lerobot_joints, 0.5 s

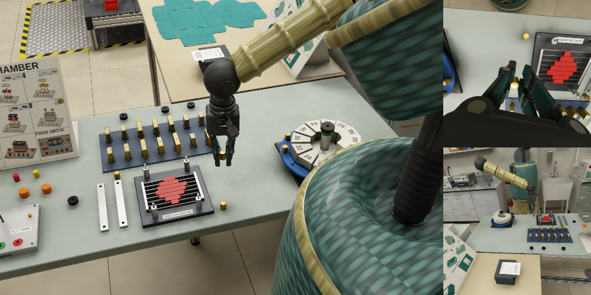R joints 123 31 52 120 107 61 104, 613 -62 124, 0 1 -100, 48 88 1, 16. Torso joints 648. Base. Camera -159 391 899, 66 -39 -64, -51 -86 -1
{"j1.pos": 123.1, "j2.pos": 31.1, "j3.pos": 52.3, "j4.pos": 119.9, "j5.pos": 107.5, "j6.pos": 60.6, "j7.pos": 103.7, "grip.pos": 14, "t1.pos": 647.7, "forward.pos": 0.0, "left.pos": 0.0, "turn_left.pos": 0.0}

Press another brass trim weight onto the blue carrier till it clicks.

{"j1.pos": 132.0, "j2.pos": 43.6, "j3.pos": 40.6, "j4.pos": 127.7, "j5.pos": 105.4, "j6.pos": 59.7, "j7.pos": 139.5, "grip.pos": 7, "t1.pos": 648.5, "forward.pos": 0.0, "left.pos": 0.0, "turn_left.pos": 0.0}
